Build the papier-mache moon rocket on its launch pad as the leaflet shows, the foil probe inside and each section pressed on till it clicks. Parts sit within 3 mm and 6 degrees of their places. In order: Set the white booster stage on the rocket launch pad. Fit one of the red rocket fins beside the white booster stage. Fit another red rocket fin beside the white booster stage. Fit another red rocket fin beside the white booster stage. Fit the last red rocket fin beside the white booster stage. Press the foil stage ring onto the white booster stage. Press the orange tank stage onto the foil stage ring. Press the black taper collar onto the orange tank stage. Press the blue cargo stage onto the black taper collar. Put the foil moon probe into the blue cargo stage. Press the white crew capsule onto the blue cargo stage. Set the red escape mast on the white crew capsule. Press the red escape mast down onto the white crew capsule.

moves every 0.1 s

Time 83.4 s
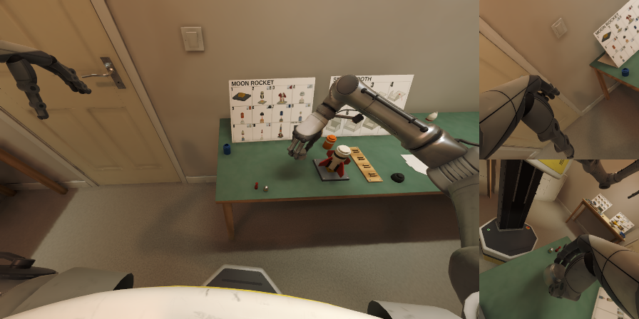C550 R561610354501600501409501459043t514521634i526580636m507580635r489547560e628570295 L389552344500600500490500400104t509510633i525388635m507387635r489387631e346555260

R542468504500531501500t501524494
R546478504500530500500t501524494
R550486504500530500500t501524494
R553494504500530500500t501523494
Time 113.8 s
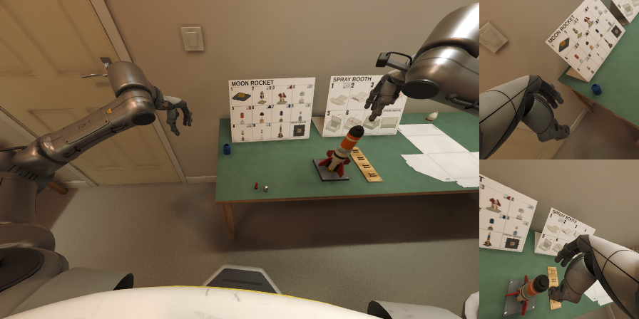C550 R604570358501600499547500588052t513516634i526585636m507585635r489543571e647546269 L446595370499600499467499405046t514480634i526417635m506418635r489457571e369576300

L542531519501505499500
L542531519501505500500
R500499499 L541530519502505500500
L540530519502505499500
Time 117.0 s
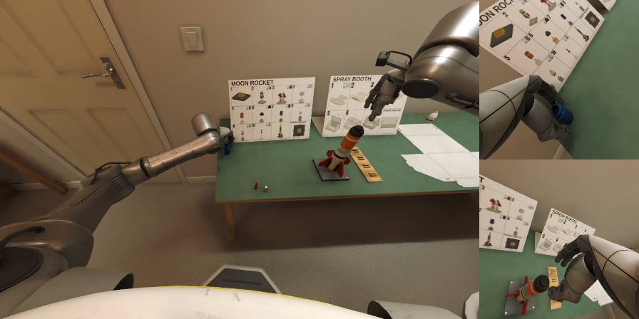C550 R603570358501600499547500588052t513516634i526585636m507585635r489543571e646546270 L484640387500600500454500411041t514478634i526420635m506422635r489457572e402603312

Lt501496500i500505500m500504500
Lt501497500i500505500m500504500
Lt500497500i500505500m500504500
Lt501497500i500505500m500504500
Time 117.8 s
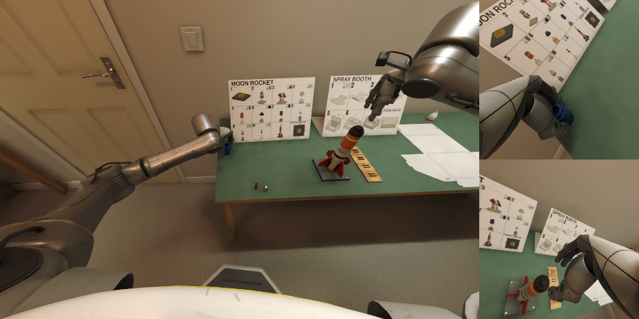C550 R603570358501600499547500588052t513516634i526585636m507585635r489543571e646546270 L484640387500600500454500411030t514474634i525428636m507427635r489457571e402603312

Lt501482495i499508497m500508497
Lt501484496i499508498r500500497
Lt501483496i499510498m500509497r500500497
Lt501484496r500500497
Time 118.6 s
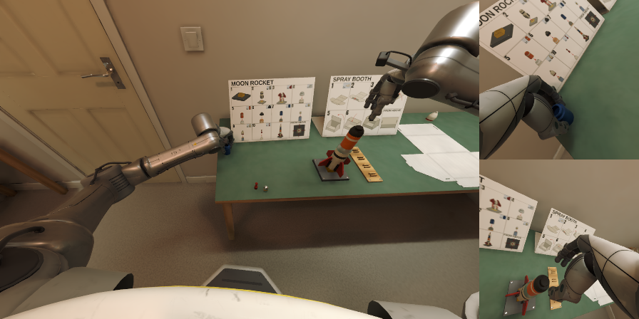C550 R603570358501600499547500588052t513516634i526585636m507585635r489543571e646546270 L484640387500600500454500411028t515473634i526429636m507428635r489456563e402603312

Lt501483496
L499495499t501483496r500499498
L499489499t502483496
L500479500t502483496r500498499
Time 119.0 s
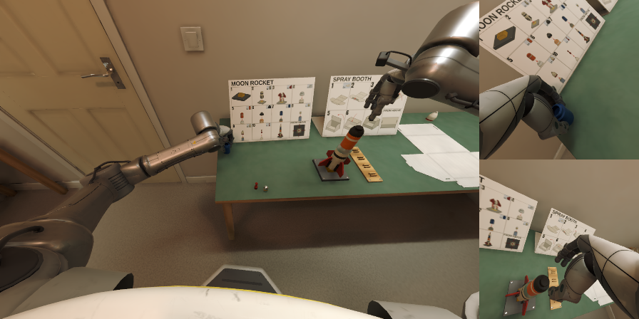C550 R603570358501600499547500588052t513516634i526585636m507585635r489543571e646546270 L484638387500600500454500411028t515473634i526429636m507428635r489455561e401603312

L500470500t502483496
L499461499t502483496
L499454499t502483496e497475515
L499450499t502483496
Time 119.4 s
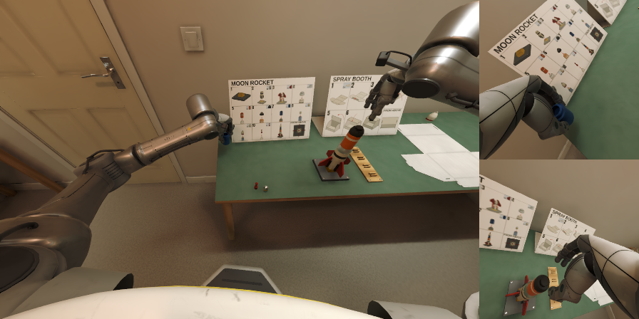C550 R603570358501600499547500588052t513516634i526585636m507585635r489543571e646546270 L484620387500600500454501411028t515473634i526429636m507428635r489453560e400595317

L500448499t502483496
L499447499t502483496
L499447499t502483496
L499450499t502483496
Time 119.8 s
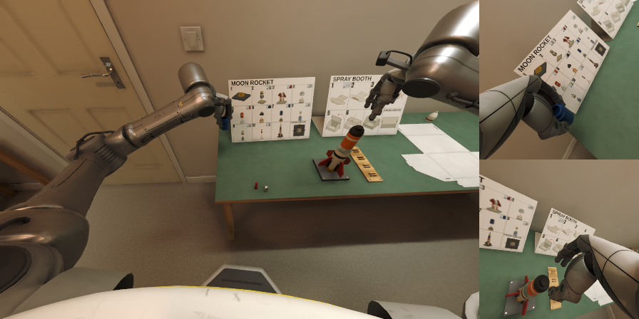C550 R603570358501600499547500588052t513516634i526585636m507585635r489543571e646546270 L484598387500600500454500411028t515473634i526429636m507428635r489453560e400584323

L499453499t502483496m499508498
L499463500
L499475499
L499487499
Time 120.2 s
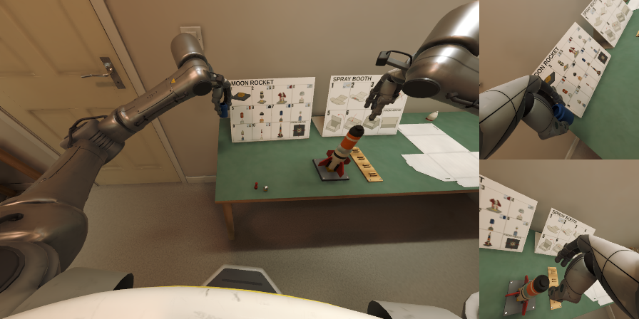C550 R603570358501600499547500588052t513516634i526585636m507585635r489543571e646546270 L484585387500600500454500411028t515473634i526429636m506428635r489453560e402575327

hold
hold
hold
B500499500
B500495501
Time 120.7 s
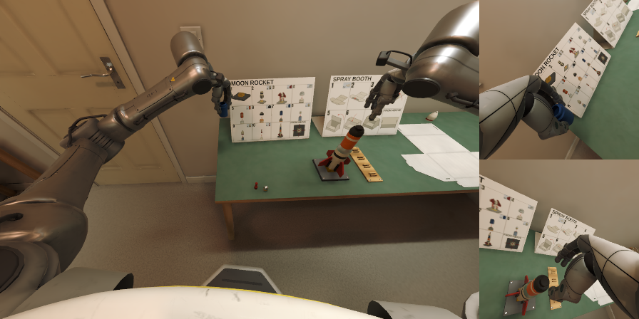C550 R603570358501600499547500588052t513516634i526585636m507585635r489543571e646546270 L484585387500600500454500411028t515473634i526429636m506428635r489453560e402574327

L500499499 B500488503
B500482505
B500476507
B500470508
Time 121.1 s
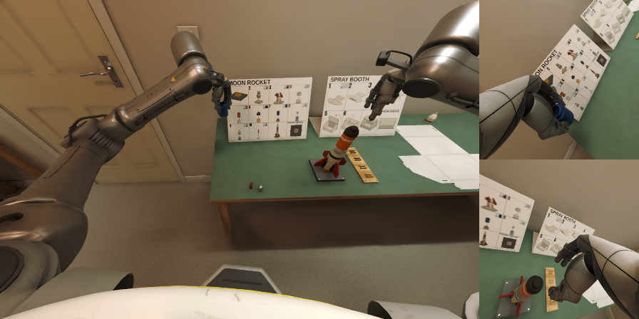C550 R603570358501600499547500588052t513516634i526585636m507585635r489543571e645546269 L484585387500600500454500411028t515473634i526429636m506428635r489453560e401574327

B500464510
R501499498 B501458511
B501453513
B501448514
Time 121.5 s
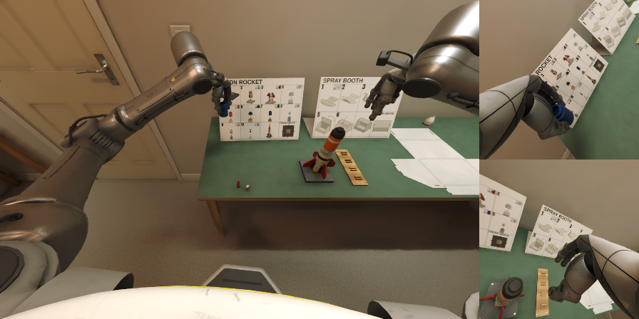C550 R603570358501600500547500588052t513516634i526585636m507585635r489543571e644546269 L484585387500600500454500411028t515473634i526429636m506428635r489453560e400574328

B500445515
B501440516
B501436517
B501433518
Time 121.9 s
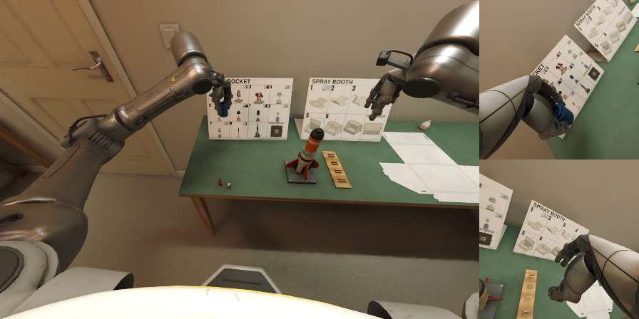C550 R604569358501600499547500588052t513516634i526585636m507585635r489543571e644546269 L484585387500600500454500411028t515473634i526429636m506428635r489453560e399574328

B501430519
B501429519
B501427520
B502425520
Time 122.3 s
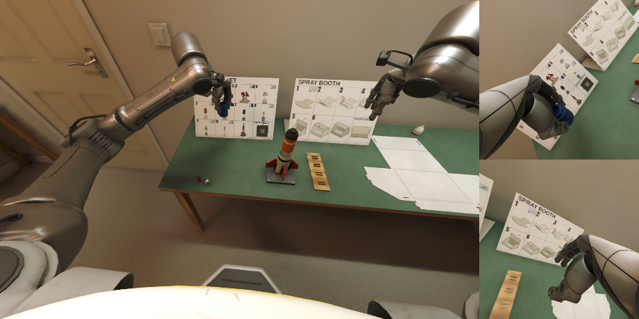C550 R603569358501600499547500588052t513516634i526585636m507585635r489543571e643546269 L484585387500600500454500411028t515473634i526429636m506428635r489453560e399574328

B502424520
B501425520
B501425520
B501426520
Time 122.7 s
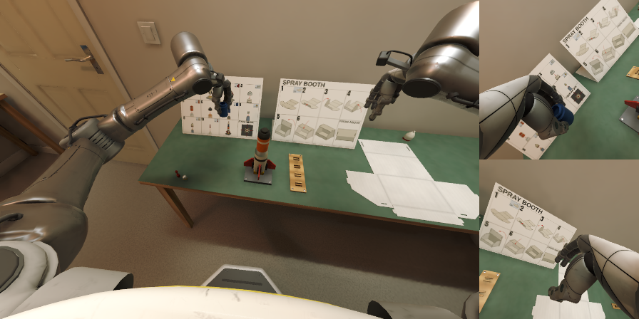C550 R603570358501600500547500588052t513516634i526585636m507585635r489543571e643546269 L484585387500600500454500411028t515473634i526429636m506428635r489453560e399574328

B501428520
B501430519
B502432518
B501435518
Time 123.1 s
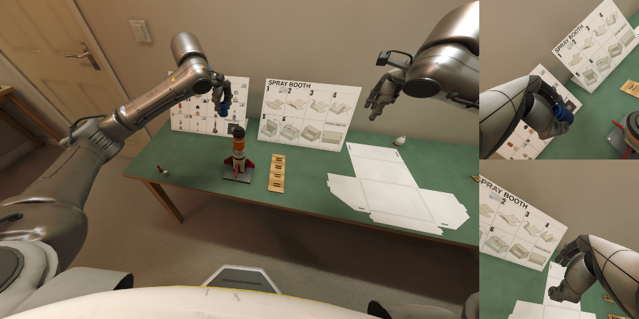C550 R603570358500600500547500588052t513516634i526585636m507585635r489543571e643546269 L484585387500600500454500411028t515473634i526429636m506428635r489453560e399574328

B501439517
B501443515
B501448514
B500452513
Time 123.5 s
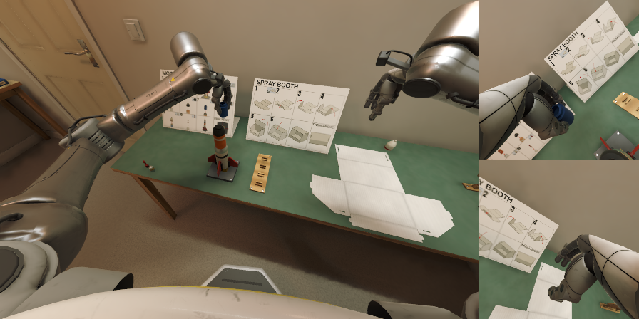C550 R603570358500600499547500588052t513516634i526585636m507585635r489543571e644546269 L484585387500600500454500411028t515473634i526429636m506428635r489453560e399574328

B500457512
B501463510
B501468508
B500474507
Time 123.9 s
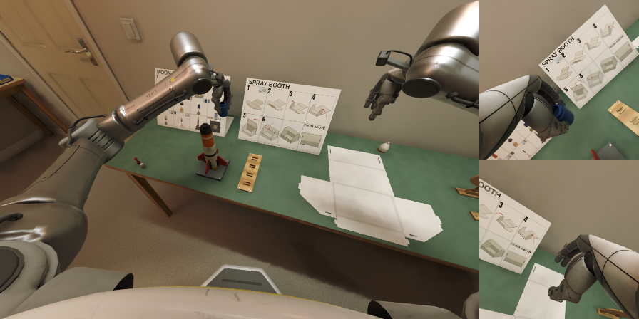C550 R603570358500600499547500588052t513516634i526585636m507585635r489543571e644546270 L484585387500600500454500411028t515473634i526429636m506428635r489453560e400574327

B500480506
B500487504
B500493502
hold
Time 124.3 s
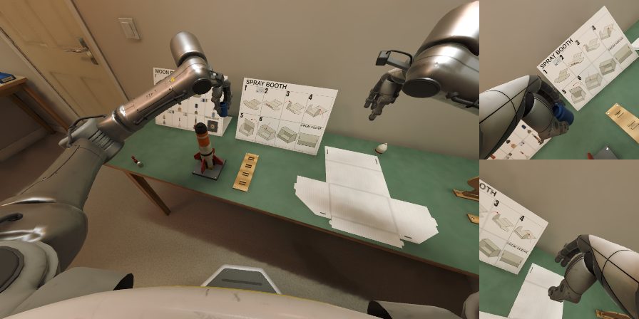C550 R603570358500600500547500588052t513516634i526585636m507585635r489543571e646546270 L484585387500600500454500411028t515473634i526429636m506428635r489453560e401574327

hold
hold
hold
hold
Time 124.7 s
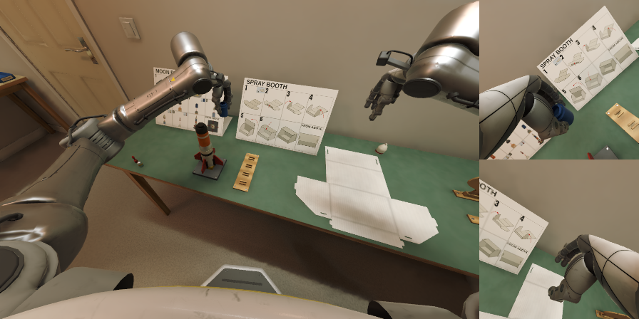C550 R603570358501600499547500588052t513516634i526585636m507585635r489543571e646546270 L484585387500600500454500411028t515473634i526429636m506428635r489453560e402574327

L495496493500502500500
L489491486500506500500
L481486477500510500500
L476481470500512500500
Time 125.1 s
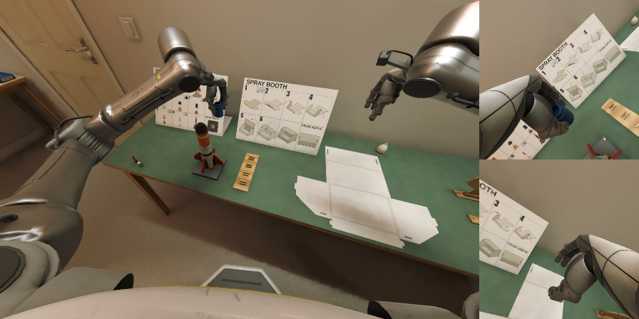C550 R603570358500600499547500588052t513516634i526585636m507585635r489543571e646546269 L479581380500600500445500416028t515473634i526429636m506428635r489453560e396573324

L472478464500515500500
L472478463499516500500
L475483467499514500500
L480490474499511500500
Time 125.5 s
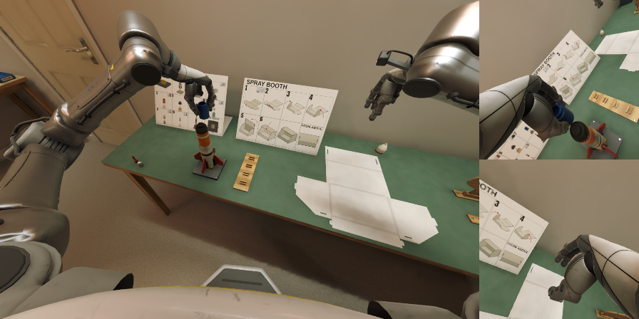C550 R603569358501600500547500588052t513516634i526585636m507585635r489543571e647546270 L468573367500600501429501429028t515473634i526429636m506428635r489453560e383569317

L487500483499507500500
L493507491
L497509496499501500500
L499507498499501500500
